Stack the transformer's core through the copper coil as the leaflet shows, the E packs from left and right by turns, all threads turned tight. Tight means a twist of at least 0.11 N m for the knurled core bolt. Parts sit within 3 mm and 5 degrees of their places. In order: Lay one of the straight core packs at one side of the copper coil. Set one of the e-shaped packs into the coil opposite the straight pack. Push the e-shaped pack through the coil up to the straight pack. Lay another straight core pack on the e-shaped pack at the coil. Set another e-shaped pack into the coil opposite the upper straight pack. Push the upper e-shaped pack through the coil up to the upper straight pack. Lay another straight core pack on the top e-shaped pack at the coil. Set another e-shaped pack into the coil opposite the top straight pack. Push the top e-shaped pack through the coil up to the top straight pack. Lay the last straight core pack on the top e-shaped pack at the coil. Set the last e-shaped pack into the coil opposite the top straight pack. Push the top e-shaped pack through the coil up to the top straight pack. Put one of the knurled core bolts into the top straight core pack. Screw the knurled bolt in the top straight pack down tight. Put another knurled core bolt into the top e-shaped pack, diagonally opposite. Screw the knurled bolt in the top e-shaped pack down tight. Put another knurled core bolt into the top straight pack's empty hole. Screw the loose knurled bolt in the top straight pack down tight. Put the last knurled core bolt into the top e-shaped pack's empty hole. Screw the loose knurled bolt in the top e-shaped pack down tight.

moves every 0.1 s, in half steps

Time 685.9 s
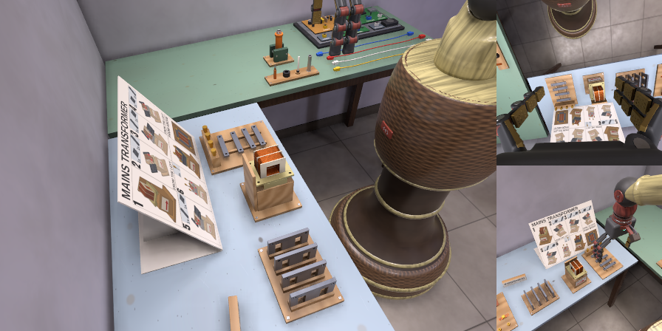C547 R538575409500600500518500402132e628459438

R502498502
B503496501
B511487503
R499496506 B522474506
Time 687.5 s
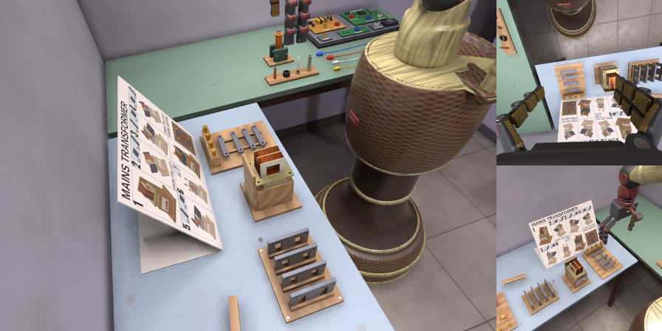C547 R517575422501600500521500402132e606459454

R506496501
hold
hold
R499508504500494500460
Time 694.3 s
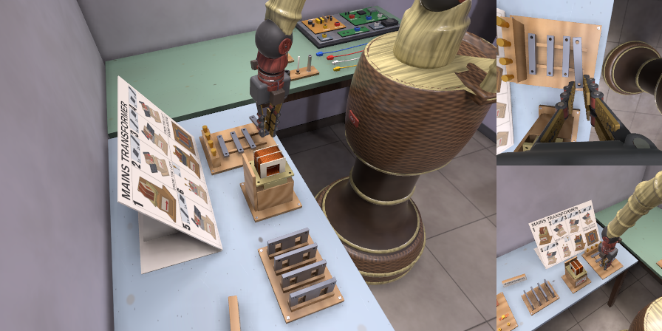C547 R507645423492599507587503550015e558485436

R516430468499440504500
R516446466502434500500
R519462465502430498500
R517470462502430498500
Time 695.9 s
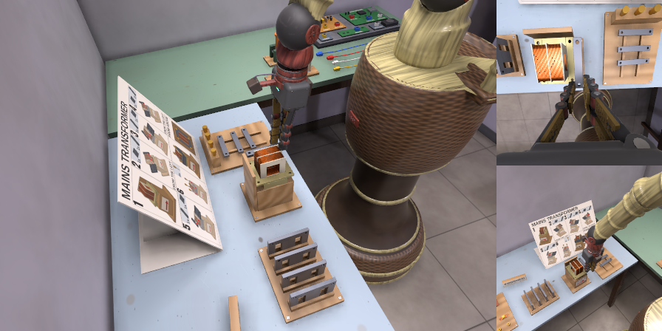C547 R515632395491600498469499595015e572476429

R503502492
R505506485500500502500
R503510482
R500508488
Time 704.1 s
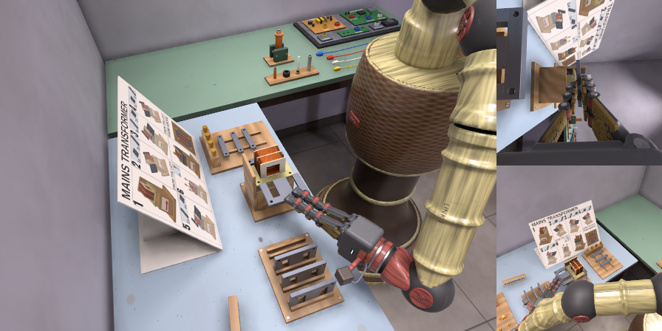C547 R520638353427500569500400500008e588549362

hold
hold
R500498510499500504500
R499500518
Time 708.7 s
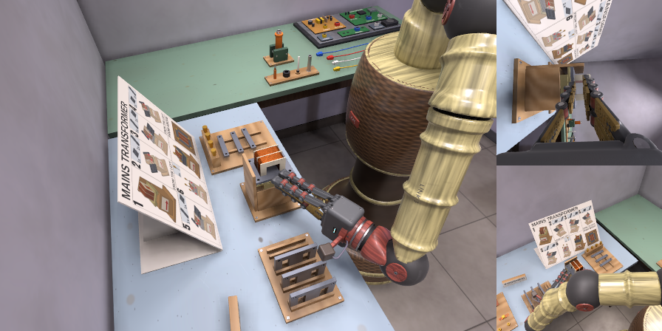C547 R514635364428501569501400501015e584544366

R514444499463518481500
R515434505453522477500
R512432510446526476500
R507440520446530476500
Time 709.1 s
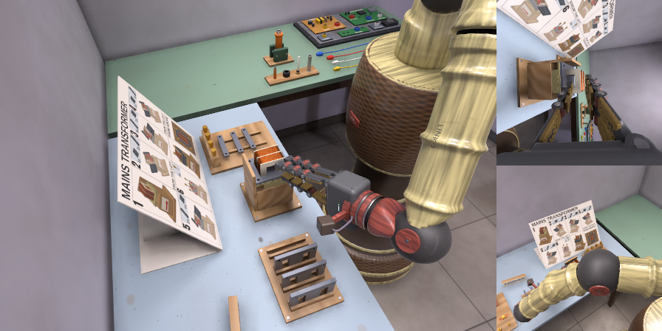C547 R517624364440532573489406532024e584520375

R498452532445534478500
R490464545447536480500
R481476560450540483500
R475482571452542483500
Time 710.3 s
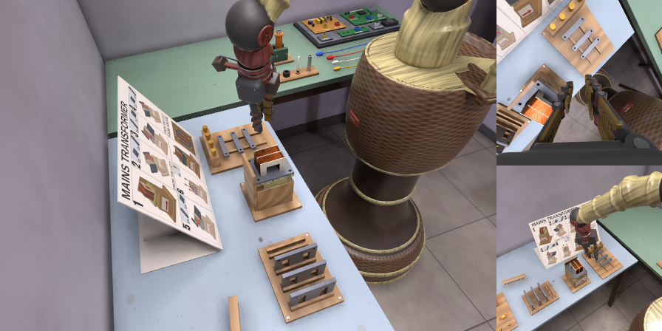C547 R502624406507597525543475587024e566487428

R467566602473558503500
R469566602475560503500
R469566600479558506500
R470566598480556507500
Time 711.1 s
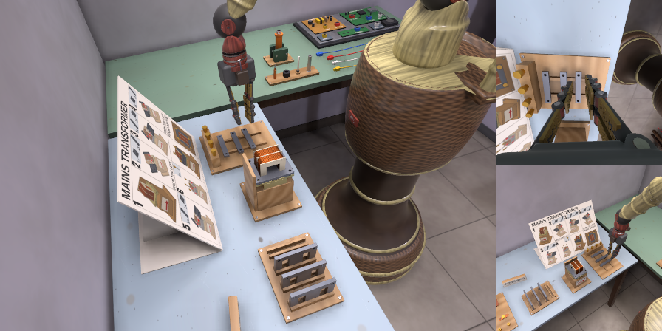C547 R490649442506599491592498538024e551497453

R495506513499508504500
R501500504
R502498498500500500500
hold
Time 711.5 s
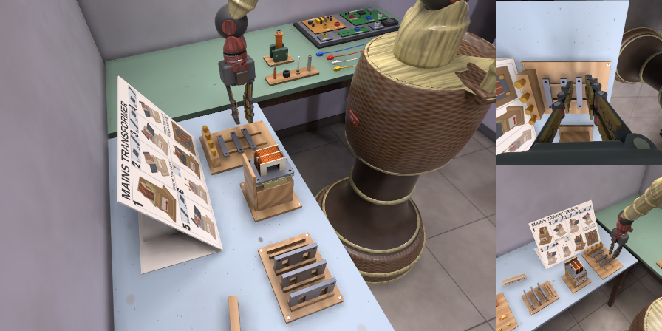C547 R489650444504599490594500535024e550497455

hold
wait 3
R504496499
hold
hold
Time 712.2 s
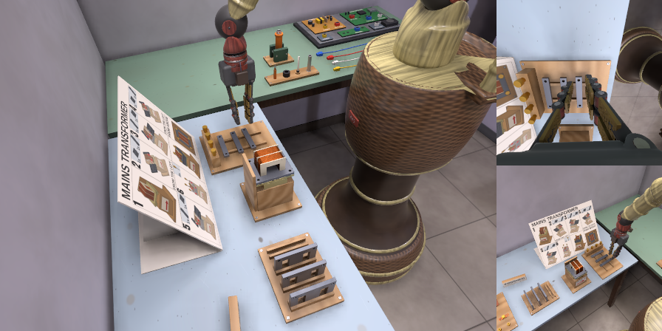C547 R489650443504599490594500535024e550497454

hold
R500512500500502500500
R500526500
R502534500502502500500
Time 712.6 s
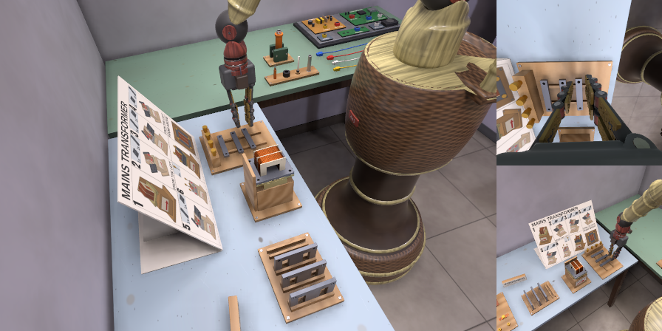C547 R489654443504599491594499534024e549499454

R500528500
R502522500
R502516500
R502508502
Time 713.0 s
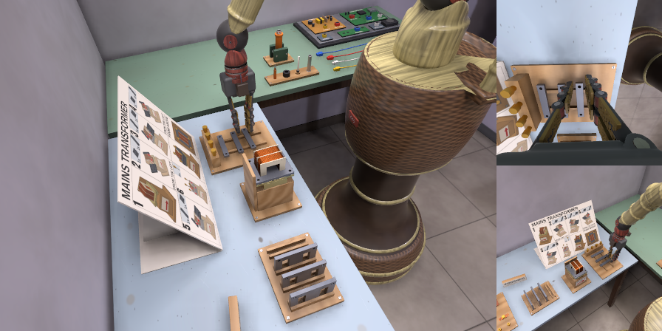C547 R489659443504600491594499534024e546502454

Re498518500
R502498502
R502498500
hold
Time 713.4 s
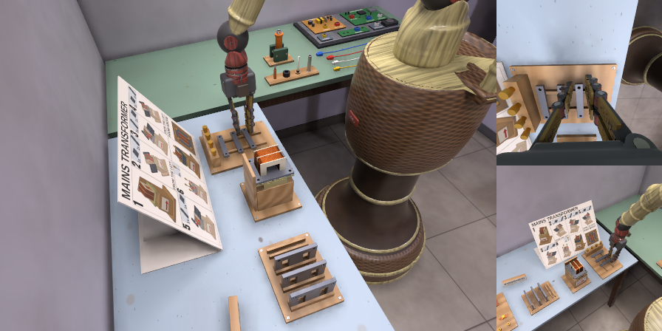C547 R489659443504600491594500534024e546503454

R500498500500500500475
hold
R502496500
hold
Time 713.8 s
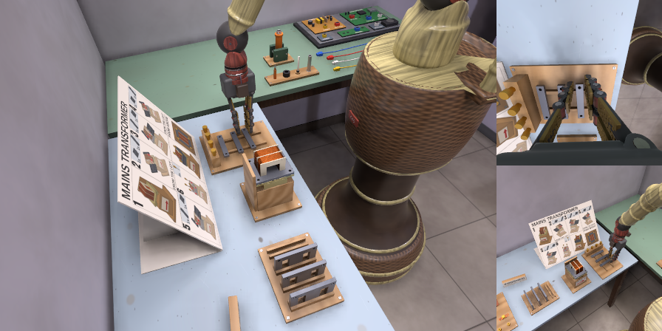C547 R489659443504600491594499534019e546504454

hold
hold
hold
hold
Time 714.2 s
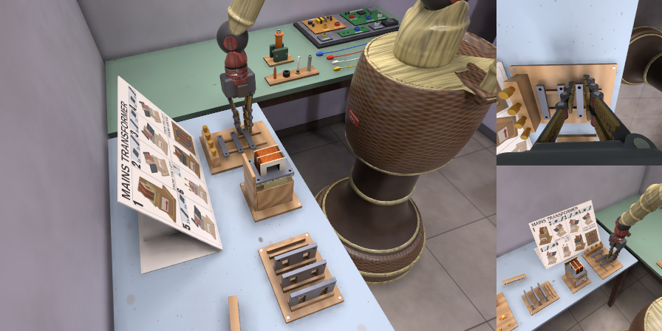C547 R489659443504600491594499534015e546503454

hold
hold
R502486502
R502472498500502500500
R509456485500514500500
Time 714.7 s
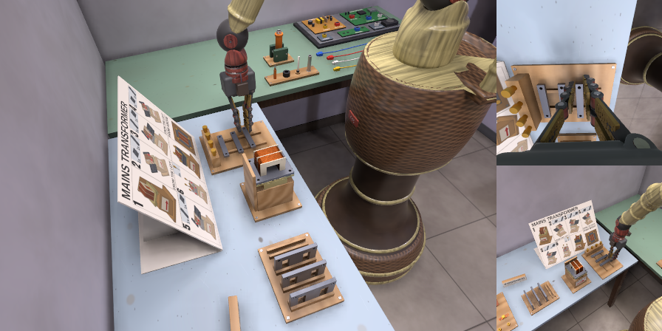C547 R489657443503600491594500533015e547502454

R518446467502528500500
R528430446504546501500
R535412431504558503500
R541402422501564504500
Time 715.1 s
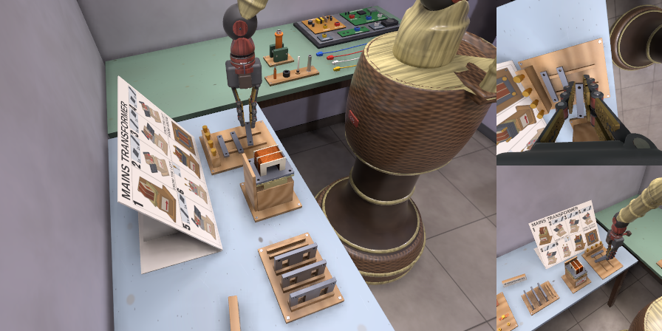C547 R494644433499600494600501504015e558491449

R543402421497566506500
R547410421495564505500
R551416420493562505500
R560428416493558503500
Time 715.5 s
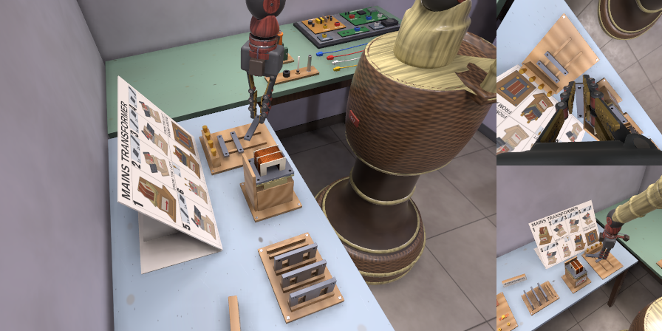C547 R503626417491599494592506460015e576479444

R567438413491556502500
R570450409490554500500
R570460405488552500500
R561476401488550498500
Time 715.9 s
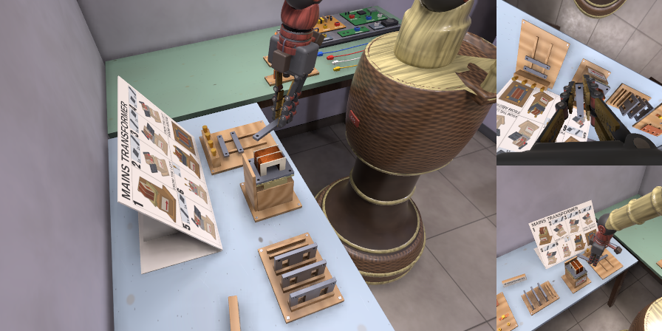C547 R517616398486599493569505428015e590473442

R547492399491550496500
R530516404493548495500
R516536415495542493500
R503552438497532493500
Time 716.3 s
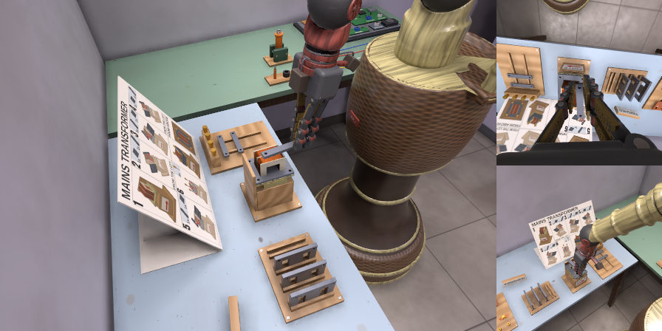C547 R524618379487599494542500409015e589476432

R497556461499524494500
R495550485501514494500
R496536499501506496500
R497518504
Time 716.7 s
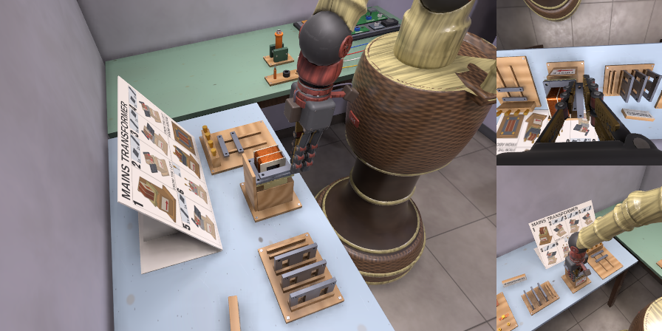C547 R523629373491599497531500405015e581482424

hold
R502496502
hold
hold
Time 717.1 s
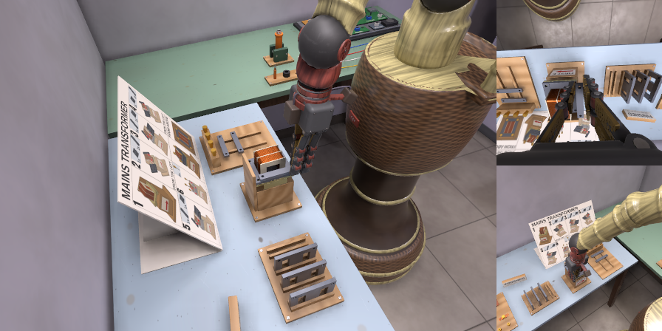C547 R523630373490599496531500405015e581482424

hold
R499496504
hold
hold
hold
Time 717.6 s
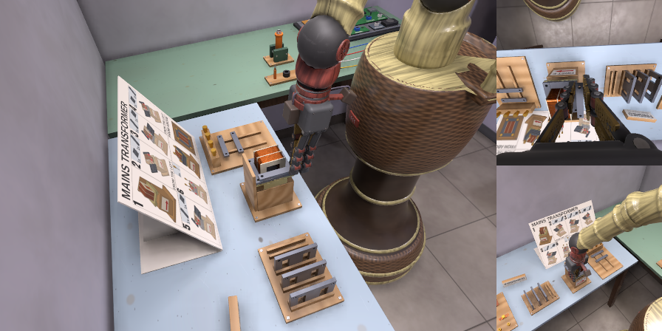C547 R522630374490599496531500405015e581482424

R499504508
R493510515500498498500
R491512517
R489508514
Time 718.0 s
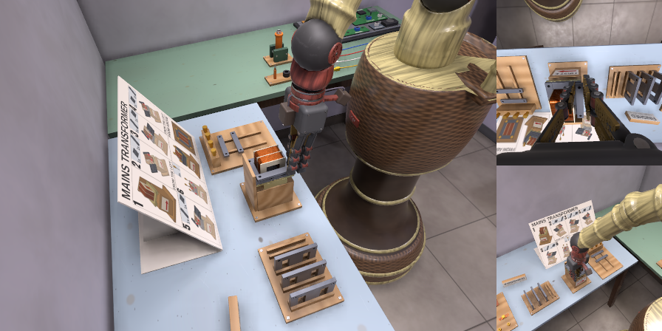C547 R521632376492600497532499405015e579484424

R494506509
R497502506
R499500504
R499500504502500500510
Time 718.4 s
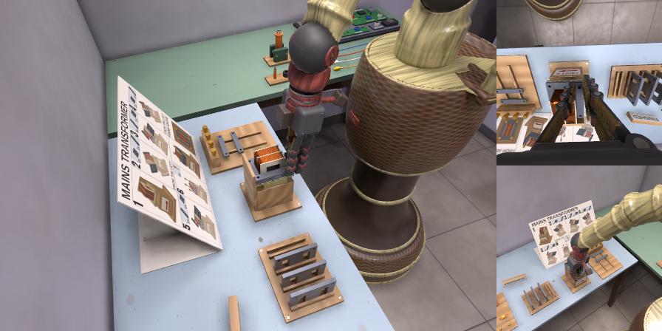C547 R520634376492600497532500405015e578484424

R499500504502500500508
hold
Re502508502
hold
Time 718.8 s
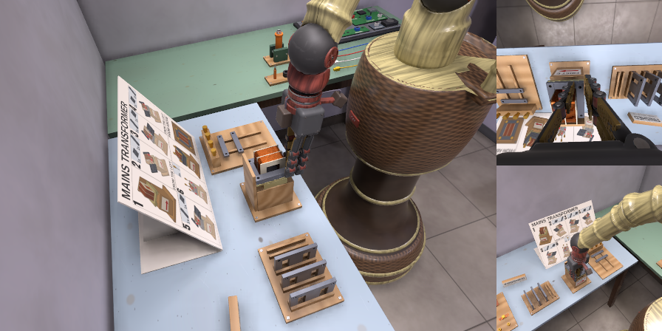C547 R519634377492600497532500405023e577485423

R502496502
hold
hold
hold
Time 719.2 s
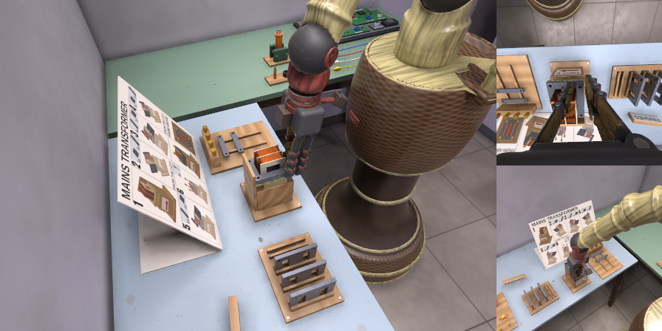C547 R519634376492600498532500405023e578485424

hold
hold
hold
R504486503
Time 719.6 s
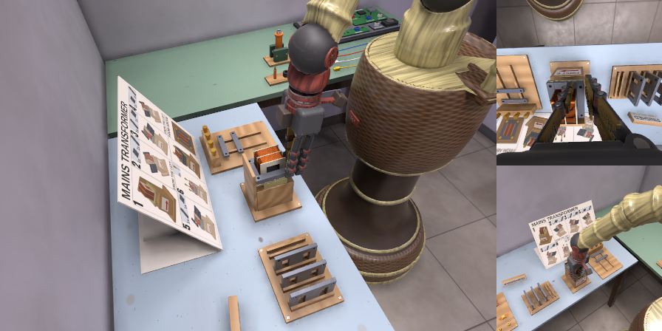C547 R520634377492600498532500405023e578485424

R508476501
R517470487499498504500
R526474468501494508500
R527482440501492516500
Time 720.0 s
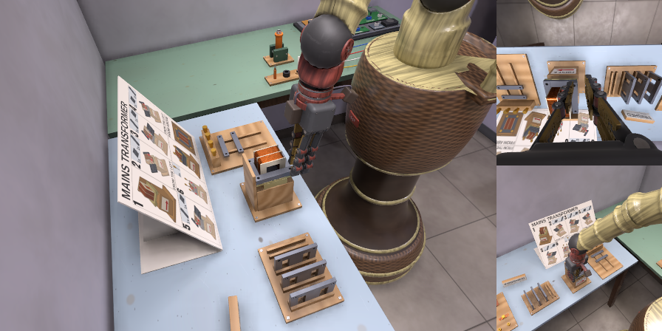C547 R523629372488599498535502406023e582483424

R523496419504492523500
R512510403501496529500
R501520396497498530500
R492526399489502528500
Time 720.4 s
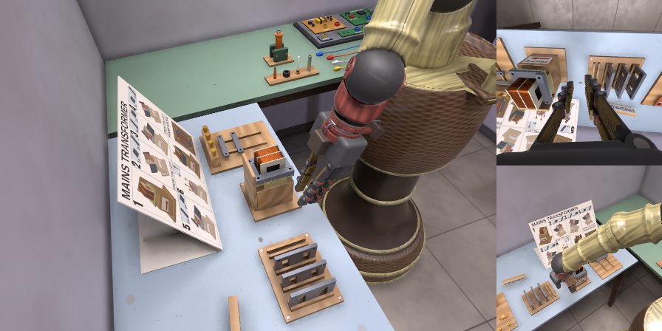C547 R525632352469595497536509407023e587487414

R488528402483504525500
R487526414480504521500
R489522427481504517500
R491514450484504511500
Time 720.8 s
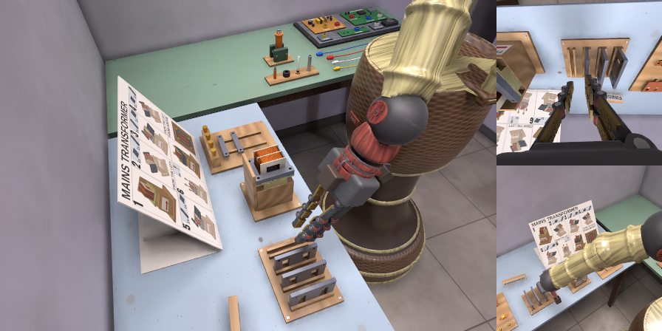C547 R522638334456589488532503405023e588498406

R496508469489502506500
R498500487493500503500
hold
R501498504498500500500
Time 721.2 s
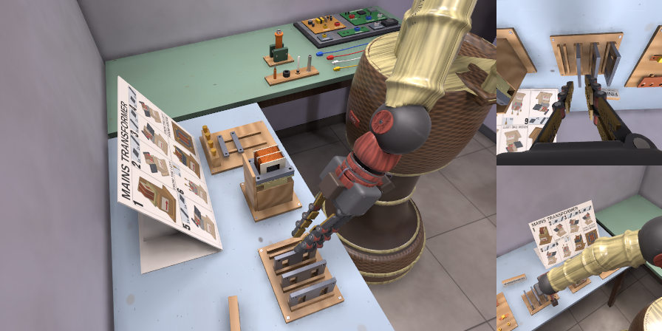C547 R522639331454588485531500405023e589501405

hold
R500500502
R502510502
R502524502
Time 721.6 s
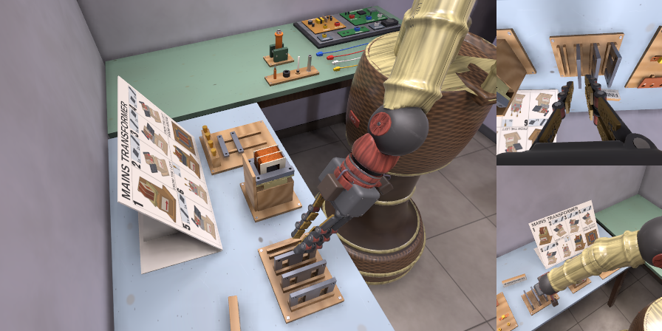C547 R522641332455588485531500405023e589502405

R504532503
R502532500
R502526502
R502518502
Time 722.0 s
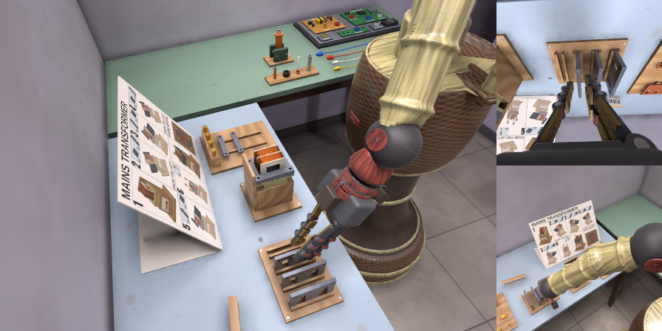C547 R522647331455588485531500405023e587507403

R503512505
R502506502
hold
hold
hold
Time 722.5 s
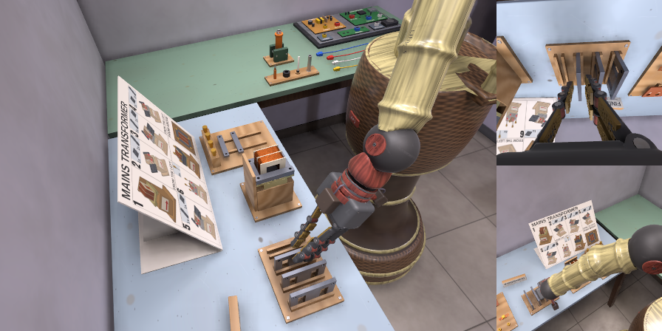C547 R522649331455588485531500405023e587509402

R501496504500500500477
hold
R502496502
hold
